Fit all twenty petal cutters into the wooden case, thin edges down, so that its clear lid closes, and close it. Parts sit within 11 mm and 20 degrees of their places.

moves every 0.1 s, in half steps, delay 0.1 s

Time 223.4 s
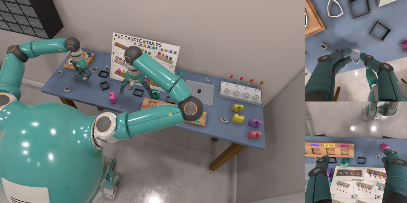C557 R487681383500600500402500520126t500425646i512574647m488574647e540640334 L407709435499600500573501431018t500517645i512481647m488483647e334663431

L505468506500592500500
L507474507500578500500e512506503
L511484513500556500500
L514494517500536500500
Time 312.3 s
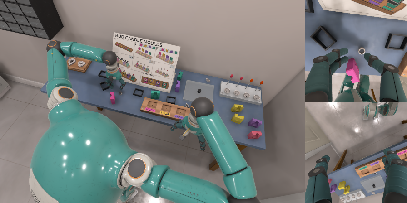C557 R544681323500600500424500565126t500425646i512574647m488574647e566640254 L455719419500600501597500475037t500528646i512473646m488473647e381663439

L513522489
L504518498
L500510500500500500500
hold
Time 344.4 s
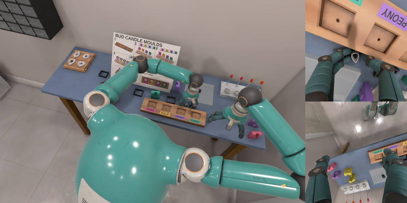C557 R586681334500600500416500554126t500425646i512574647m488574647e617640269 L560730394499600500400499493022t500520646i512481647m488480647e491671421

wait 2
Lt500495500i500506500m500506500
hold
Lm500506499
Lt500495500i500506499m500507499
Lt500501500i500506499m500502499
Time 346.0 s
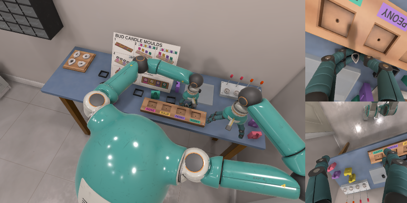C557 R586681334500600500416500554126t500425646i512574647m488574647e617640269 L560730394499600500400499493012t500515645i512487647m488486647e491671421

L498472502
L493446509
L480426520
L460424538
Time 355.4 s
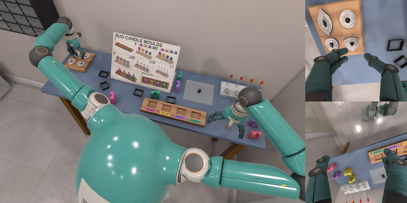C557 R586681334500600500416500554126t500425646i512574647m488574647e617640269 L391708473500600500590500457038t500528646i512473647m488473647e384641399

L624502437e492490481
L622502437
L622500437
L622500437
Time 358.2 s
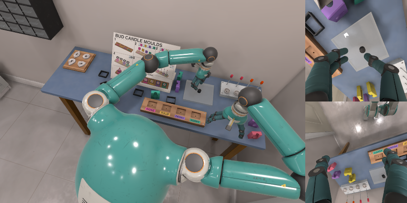C557 R586681334500600500416500554126t500425646i512574647m488574647e617640269 L579711418500600500575500566038t500528646i512473647m488473647e505660409

L519538504
L506524503502500498500
L502512502
L500506500
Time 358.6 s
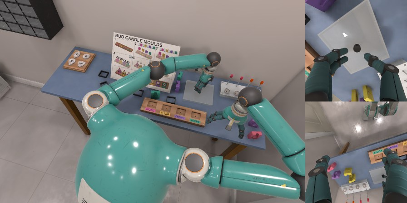C557 R586681334500600500416500554126t500425646i512574647m488574647e617640269 L584718418500600500574500567038t500528646i512473647m488473647e510663403

L500502500
hold
hold
L500500500
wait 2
L499502506t500495500i500506500m500506500
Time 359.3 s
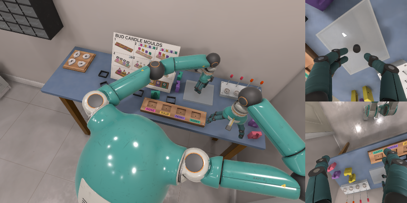C557 R586681334500600500416500554126t500425646i512574647m488574647e617640269 L584719418501600501574499567038t500528646i512473647m488473647e510664403

L497506512
L497514510t500495500i500506500m500506500
L499520506t500495500i500506500m500506500
L498522504t500495500i500506500m500506500
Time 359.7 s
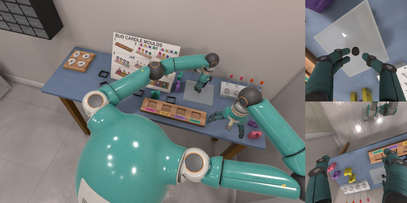C557 R586681334500600500416500554126t500425646i512574647m488574647e617640269 L583721420501600500574499567027t500523645i512478647m488478647e510665403

L500522502t500495500i500506500m500506500
L500518500t500495500i500506499m500506499
L500512500t500495500i500506499m500506499
Lt500495500i500506500m500506500
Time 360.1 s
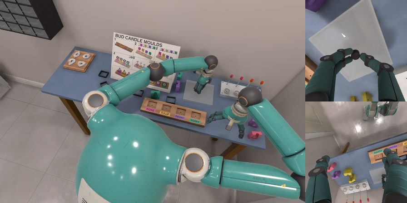C557 R586681334500600500416500554126t500425646i512574647m488574647e617640269 L583725420501600500574499567015t500517646i512485647m488485647e510667404

Lt500496499i500503499m500503499
Lt500489495i500507497m500507497
Lt500482491i500512494m500513494
Lt500481491i500514494m500514494
Li500515494m500515494
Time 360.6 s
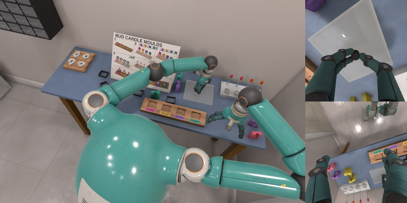C557 R586681334500600500416500554126t500425646i512574647m488574647e617640269 L583725421501600500574499567011t500515645i512487646m488487646e510667404

Li500514494
hold
L500498500
L500480500
L500456498
L497428486
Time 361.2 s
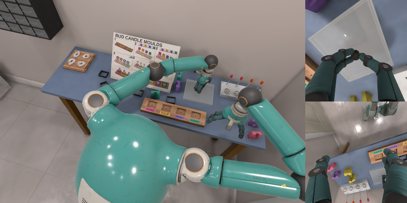C557 R586681334500600500416500554126t500425646i512574647m488574647e617640269 L583723421501600500574499567010t500515645i512487646m488487646e510666404

L491410473
L477414454
L463430439
L445450433
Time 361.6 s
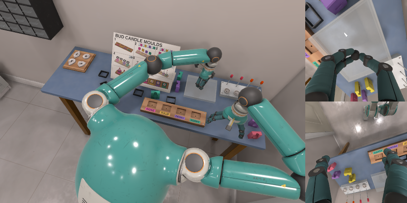C557 R586681334500600500416500554126t500425646i512574647m488574647e617640269 L580705413501600501574499567010t500515645i512487646m488487646e507658407

L429470437
L414486451
L408494465e425484552
L403498478e421480549
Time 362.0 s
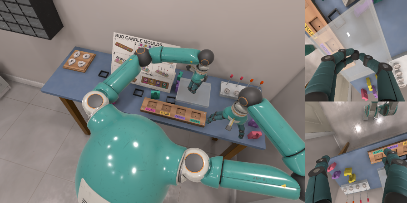C557 R586681334500600500416500554126t500425646i512574647m488574647e617640269 L564699401501600501575498567010t500515645i512487646m488487646e495656418

L400500486e422486542
L401502494e422498538
L402502502
L400504508
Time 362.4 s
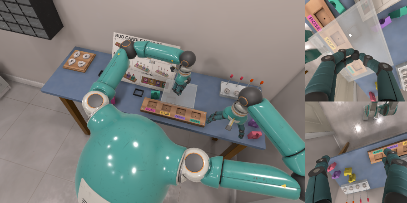C557 R586681334500600500416500554126t500425646i512574647m488574647e617640268 L543699399501600501574498567010t500515645i512487646m488487646e477652427

L401500512
L401502516
L404502520
L406500522
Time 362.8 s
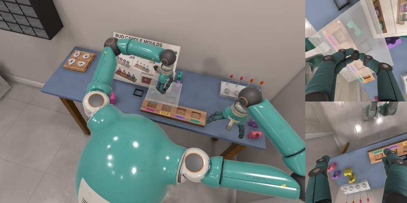C557 R586681334500600500416500554126t500425646i512574647m488574647e617640269 L522699402501600500574499567010t500515645i512487646m488487646e457653433

L406500524
L404500524500500502500
L404500526
L405500530
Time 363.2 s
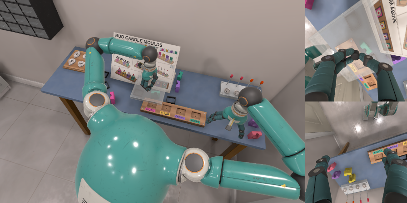C557 R586681334500600500416500554126t500425646i512574647m488574647e617640269 L501699407501600500574499567010t500515645i512487646m488487646e435653433

L407500532e385484460
L407500532
L407498532
L405500534
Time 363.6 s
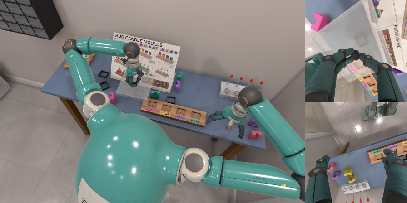C557 R586681334500600500416500554126t500425646i512574647m488574647e617640268 L481699414501600500574499567010t500515645i512487646m488487646e410650425

L407500536
L409500538
L409498538
L410498540
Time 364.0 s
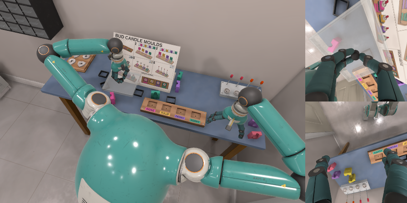C557 R586681334500600500416500554126t500425646i512574647m488574647e617640268 L461699421501600500574499567010t500515645i512487646m488487646e389643407

L418498539
L446500526
hold
hold
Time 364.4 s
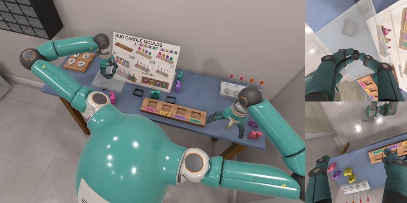C557 R586681334500600500416500554126t500425646i512574647m488574647e617640269 L447699428501600500574499567010t500515645i512487646m488487646e381637392

hold
L464500520500506500500e490500479
L428500538500514500500e481494458
L414498545500524500500e481492456
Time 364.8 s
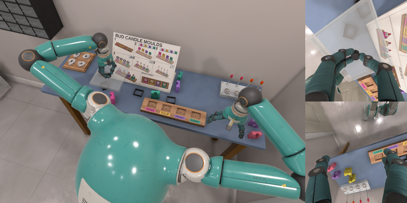C557 R586681334500600500416500554126t500425646i512574647m488574647e617640269 L442700431501600500576499565010t500515645i512487646m488487646e380637390

L420498545500536500500e489494469
L424500546500542500500e492498479
L430500546500544502500e495502490
L432498545502546502500e496504496
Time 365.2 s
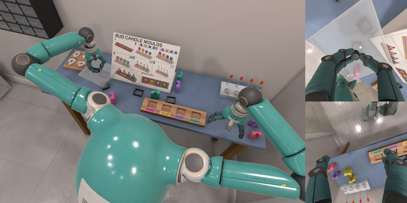C557 R586681334500600500416500554126t500425646i512574647m488574647e617640269 L425699440501600500590499543010t500515645i512487646m488487646e377636383

L435500547502548500500
L437500549500546500500
L439500551500546502500
L441500552502546502500
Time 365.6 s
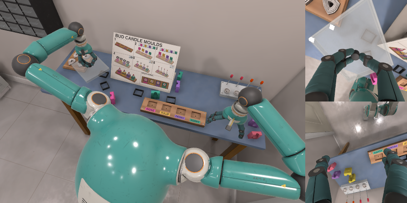C557 R586681334500600500416500554126t500425646i512574647m488574647e617640269 L411699451501600499600499510010t500515645i512487646m488487646e377637383

L441498554502546500500
L444498556500546500500
L446500558500546502500
L448504562502546502500
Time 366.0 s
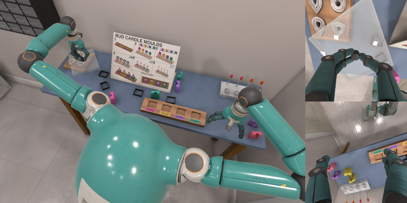C557 R586681334500600500416500554126t500425646i512574647m488574647e617640269 L398699462501600499597499476010t500515645i512487646m488487646e379639389

L450508564502546502500
L455512565502546500500
L457518569502546500500
L461530570502542502500
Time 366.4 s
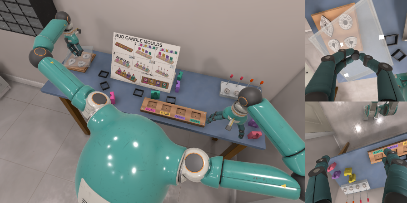C557 R586681334500600500416500554126t500425646i512574647m488574647e617640269 L388701476501600499584499445010t500515645i512487646m488487646e384643400

L467540568500536502500
L477552553500526502500
L486560536502516502500
L492548519
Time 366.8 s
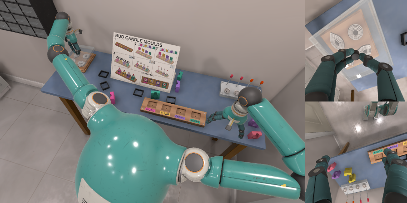C557 R586681334500600500416500554126t500425646i512574647m488574647e617640269 L381711489500600499569499427010t500515645i512487646m488487646e394652415

L497534508
L498522502500500500500
L500512500
L500506500
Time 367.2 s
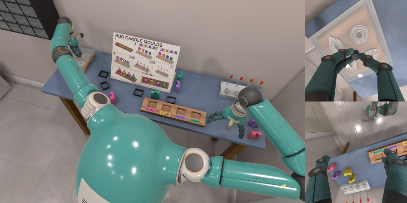C557 R586681334500600500416500554126t500425646i512574647m488574647e617640269 L380718490500600499568499426010t500515645i512487646m488487646e397656418

L500504500
L500504500
hold
L500502500
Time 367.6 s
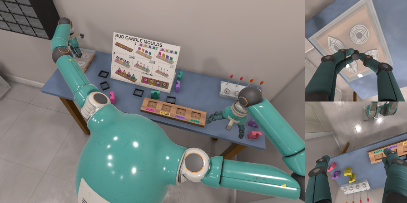C557 R586681334500600500416500554126t500425646i512574647m488574647e617640269 L380719490500600499568499426010t500515645i512487646m488487646e397657418

L500502500
hold
hold
L494496497502502498500
L487494493504502496500
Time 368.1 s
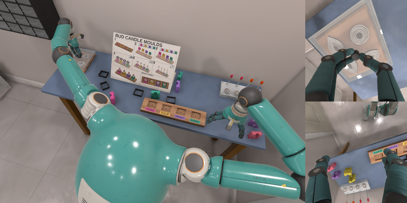C557 R586681334500600500416500554126t500425646i512574647m488574647e617640269 L380720490500600499568499426010t500515645i512488646m488487646e397657418

L487494491
L491496495
hold
hold
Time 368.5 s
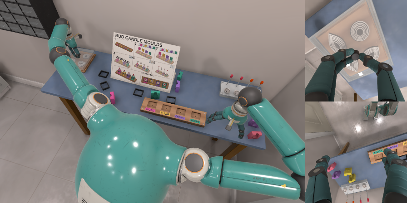C557 R586681334500600500416500554126t500425646i512574647m488574647e617640269 L378719489502600501567499426010t500515645i512487646m488487646e395656416

L500504500
L500506500
L504506502
L508504503
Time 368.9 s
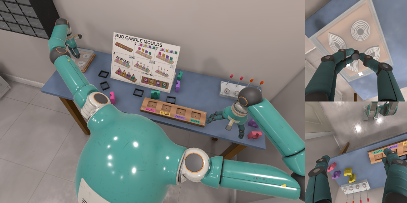C557 R586681334500600500416500554126t500425646i512574647m488574647e617640269 L378719489502600501567499426010t500515645i512487646m488487646e395656416

L506504503
L502506502498500502500
L500508502496500504500
L500508500496500504500
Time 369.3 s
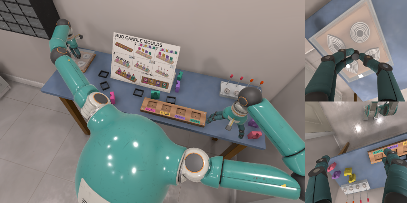C557 R586681334500600500416500554126t500425646i512574647m488574647e617640269 L379721490502600500567499426010t500515645i512487646m488487646e396657417

L500508500
L500508498500500502500
L500508500t500482491i500513495
hold
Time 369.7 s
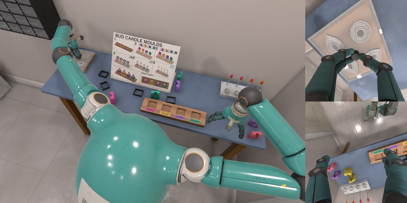C557 R586681334500600500416500554126t500425646i512574647m488574647e617640269 L379722490499600499567500426010t500515645i512488646m488487646e396657418

L500508500
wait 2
L500506500t500491496i500507498m500508497
L500504500t500500501i500501500m500501500
L500502500t500501500i500499500m500499500
Lt500502500i500497500m500497500
L500500500t500503499i500496500m500496500
L500496500t500508500i500490500m500491500
